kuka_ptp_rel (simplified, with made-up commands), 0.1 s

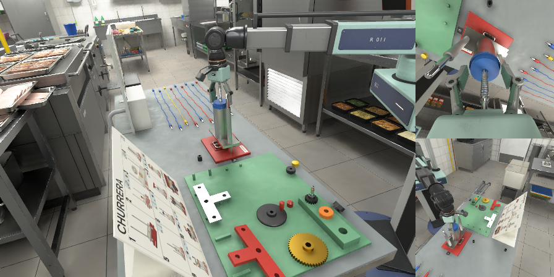R joints -5 94 109 109 0 -94 -56, 722 57 211, -1 0 -100, 87 -49 0, 68. Torso joints 703. Base. Camera 543 965 568, 23 -84 -49, -97 -21 -9

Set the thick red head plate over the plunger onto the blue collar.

PTP_REL {A1 0.00, A2 0.28, A3 0.1, A4 0.1, A5 0.00, A6 -0.29, A7 0.00}
